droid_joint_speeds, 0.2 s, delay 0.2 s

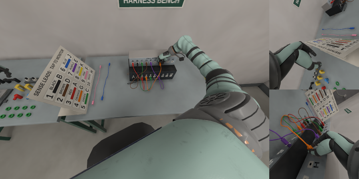R joints 25 63 -10 72 121 -86 -52, 485 -466 152, 19 -9 -98, 42 91 0, 2, tips 13 28 105, 14 48 106, 6 37 54. L joints 66 87 -51 105 112 -69 7, 499 326 353, 17 18 -97, -72 70 0, 15, tips 13 -20 104, 13 -59 105, 5 -36 62. Torso joints 359. Base. Head -26 55. Camera 70 -31 627, 49 -25 -83, -44 -90 1

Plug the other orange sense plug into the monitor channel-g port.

[0.09, -0.04, -0.03, -0.14, 0.00, -0.04, -0.05, 0.99, 0.014, 0.090, -0.060, 0.018, -0.087, -0.066, 0.000, 0.000, 0.000, 0.00, -0.01, 0.00, -0.01, 0.00, -0.01, 0.00, 0.81, 0.000, 0.000, 0.000, 0.000, 0.000, 0.000, 0.000, 0.000, 0.000, 0.000, 0.000, 0.000, 0.00, 0.00, 0.00]
